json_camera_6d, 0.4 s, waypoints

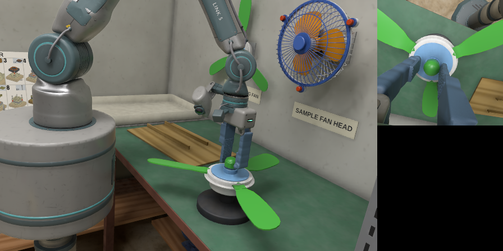R 102 87 867, -10 95 31, -56 -31 77, 43. Camera 481, 10 -95 -31
{"arm": {"position": [0.102, 0.087, 0.867], "rotation": [-0.820, 0.099, -0.564, -0.565, -0.306, 0.767], "gripper": 0.043}}

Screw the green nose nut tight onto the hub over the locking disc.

{"arm": {"position": [0.095, 0.092, 0.853], "rotation": [-0.007, 0.302, -0.953, -0.996, -0.091, -0.021], "gripper": 0.043}}
